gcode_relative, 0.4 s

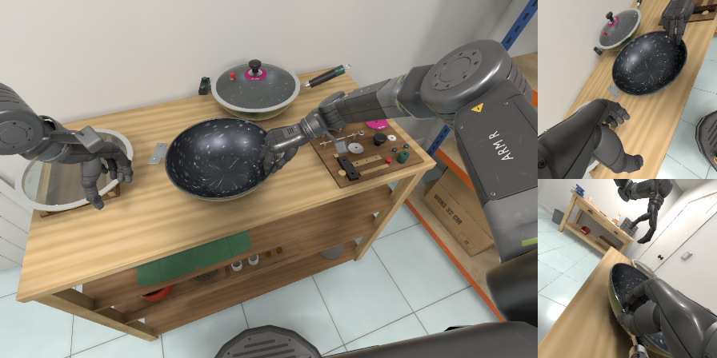R 521 -98 85, -2 34 -94, -6 94 34, 0, tips 19 39 124, 25 57 126, 5 45 122, -10 43 56, -22 42 51. L 423 240 202, -25 9 -97, -91 33 26, 67, tips 15 -6 124, 21 -88 126, 4 -87 125, -12 -88 122, -27 -87 110. Base. Head -10 52. Camera 68 -12 631, 60 -11 -79, -17 -98 0

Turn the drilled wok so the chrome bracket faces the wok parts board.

T1 G91 G1 X-0.4 Y-0.2 Z0.2 A0.0 B0.0 C0.0 S0.4
T1 M100 (thumb) 3.8 -11.0 6.6
T1 M100 (index) 2.0 6.6 3.4
T2 G91 G1 X-0.3 Y-0.1 Z0.2 A0.0 B0.0 C0.0 S66.6
